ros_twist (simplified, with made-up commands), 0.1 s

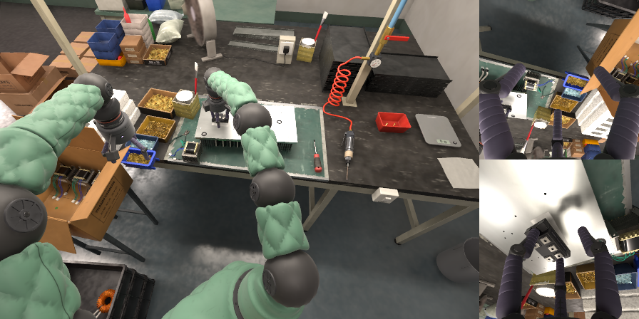R 711 -436 937, 8 -7 -99, -75 65 -11, 64. L 591 -38 1122, 0 0 -100, 0 100 0, 102. Camera 36 -46 1715, 46 -34 -82, -60 -80 0

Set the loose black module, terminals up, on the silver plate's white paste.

right_twist: {linear: {x: 0.003, y: -0.003, z: -0.003}, angular: {x: 0.00, y: 0.00, z: 0.00}}
right_gripper: {position: 0.049}
left_twist: {linear: {x: 0.000, y: 0.000, z: 0.000}, angular: {x: 0.00, y: 0.00, z: 0.00}}
left_gripper: {position: 0.102}
